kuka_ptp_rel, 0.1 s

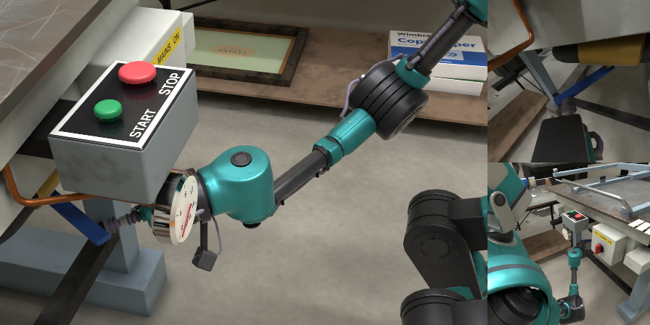R joints 71 -5 -63 64 -63 -23 94, 578 192 589, 82 56 -12, 56 -83 -6, 40. Torso joints 162. Camera 291 608 1070, 20 -75 -63, -97 -25 -1

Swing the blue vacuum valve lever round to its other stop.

PTP_REL {A1 1.60, A2 -2.02, A3 0.60, A4 -4.29, A5 -3.62, A6 1.13, A7 4.07}
